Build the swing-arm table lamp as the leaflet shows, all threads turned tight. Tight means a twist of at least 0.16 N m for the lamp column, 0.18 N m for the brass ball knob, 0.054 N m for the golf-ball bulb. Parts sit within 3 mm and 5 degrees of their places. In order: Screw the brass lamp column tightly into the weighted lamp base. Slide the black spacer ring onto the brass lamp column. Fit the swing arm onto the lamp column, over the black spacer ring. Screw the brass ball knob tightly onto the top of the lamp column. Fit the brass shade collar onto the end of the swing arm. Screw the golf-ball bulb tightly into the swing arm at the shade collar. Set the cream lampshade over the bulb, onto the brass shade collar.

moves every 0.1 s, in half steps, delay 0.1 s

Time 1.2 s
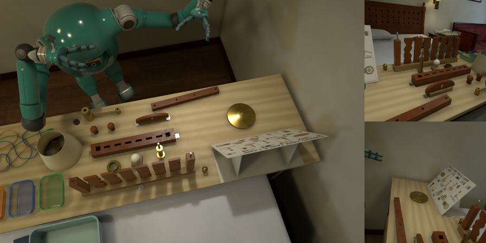C565 R399703415600507498501468405126t500425646i512574647m488574647e331758369 L505731474471508405404496529126t500575645i512426647m488426647e483787552

hold
R500496500e493494499 L500496500
R498484501e478478500 L498484501e501488497
R497470504e467462500 L498468501e500474496
R497458504499500498500e466452503 L499456503499500498500e500462496
R499448503e469444504 L499448503e503454496
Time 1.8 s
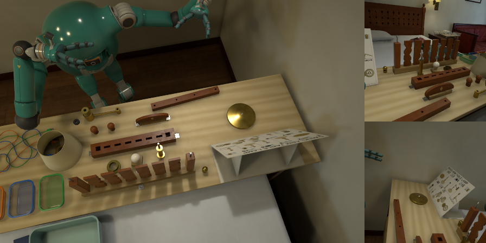C565 R399697416600506498500467405126t500425646i512574647m488574647e325750370 L505724475471507405404497529126t500575645i512426647m488426647e484781551

R498446501e473440504 L498446501e503452496
R498454501498500501500e478452506 L500454500e499456498
R498458501e479456508 L500456500498500501500e496458500
R499456503e478456510 L499456503e494456501
R499454503499500498500e475454512 L499454503499500498500e496454502
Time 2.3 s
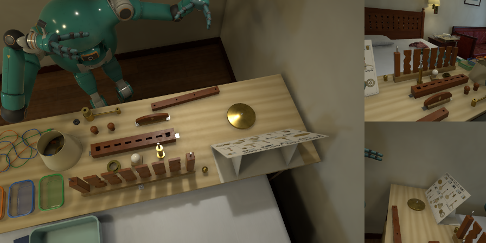C565 R398683416600507498500466406126t500425646i512574647m488574647e319736372 L505711475471506405404497529126t500575645i512426647m488426647e484769550

R499458503e475460512 L498460501e495456503
R498458501e477460513 L500460500e495456503
R498460501e477462516 L500460500e495456503
R500464500e476466518 L500462500e493458503
R502464499e475466521 L500464500e491456504
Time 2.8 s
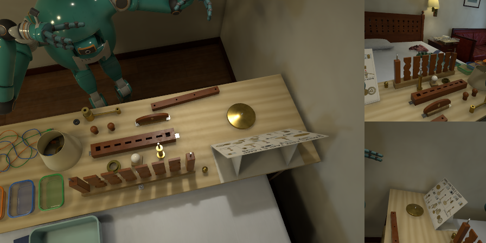C565 R398672417600506498500466406126t500425646i512574647m488574647e312725375 L505699476471506405404498529126t500575645i512426647m488426647e482756551

R503468496e470470526 L501468497e487456506
R504480494503500501500e466480530 L503482496503500501500e484460508
R505496491504500503500e473494522 L504498494504500503500e488476508
R506508490e486502509 L504508494504500503500
L505510496
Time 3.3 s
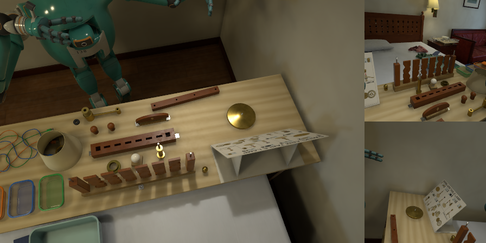C565 R399669415600507498501468405126t500425646i512574647m488574647e305721381 L505696474470508405405496529126t500575645i512426647m488426647e479749552

hold
hold
R497496504500500500500
B501502497
B505507489
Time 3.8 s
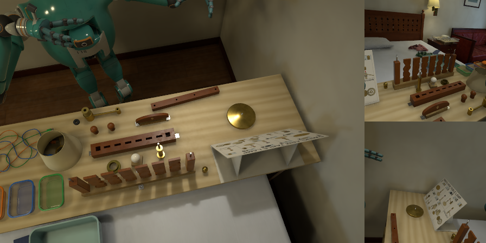C565 R399668415600507498501468405126t500425646i512574647m488574647e306721381 L505696474470508405404496529126t500575645i512426647m488426647e480749552

B511513477
B517520465
B522526455
B526530448
B528531444
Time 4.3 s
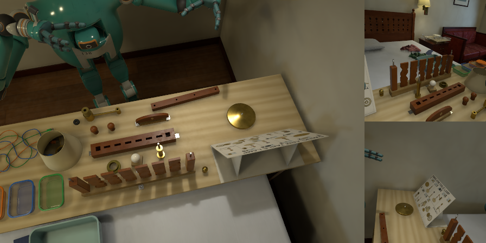C565 R401668409599507487490468406126t500425646i512574647m488574647e304721385 L513696455459508409409496540126t500575645i512426647m488426647e494749539

B529532444
B527531446
B525528450
B521523457
B516518467
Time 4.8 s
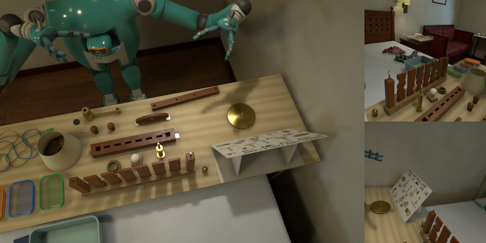C565 R404668398594507467471468410126t500425646i512574647m488574647e303721394 L523696421442508419419496558126t500575645i512426647m488426647e521748506

R494498501 B510512478
B504506491
hold
hold
hold
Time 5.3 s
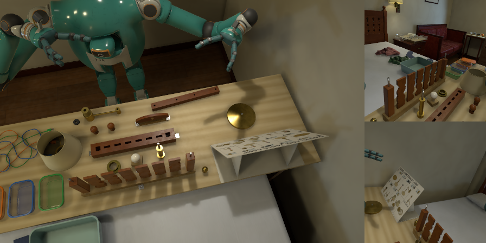C565 R403668395592507462466468412126t500425646i512574647m488574647e303720397 L524696412438508422422496562126t500575645i512426647m488426647e528748493

hold
hold
hold
hold
hold
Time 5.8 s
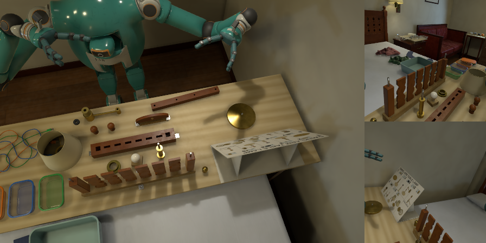C565 R403668395592507462466468412126t500425646i512574647m488574647e303720397 L524696412438508422422496562126t500575645i512426647m488426647e528749494

hold
L489510487512498503500t500492500i500508500m500508500
R500500500 L476520474527496505500t500488500i500512500m500512500
L464530457539494508500t500489500i500511500m500511500
L453540445551490509500t500491500i500511500m500511500
L441548433562484510500t500493500i500511500m500511500
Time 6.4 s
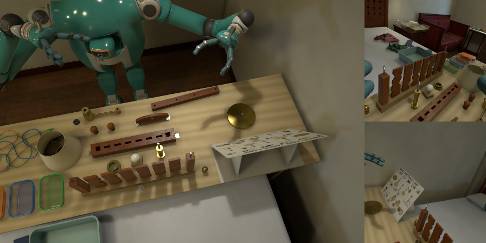C565 R403668395592507462466468412126t500425646i512574647m488574647e303720397 L518701404440523423420479556108t500563646i512438647m488438647e531742494

L433554426570480511500t500494500i500511500m500511500
L434556423570476511500t500494500i500511500m500511500
L437554424566472508500t500494500i500511500m500511500e506420435
L437552424563466505500t500493500i500511500m500511500e492442406
L434552423562462504500t500492500i500511500m500511500e476462381
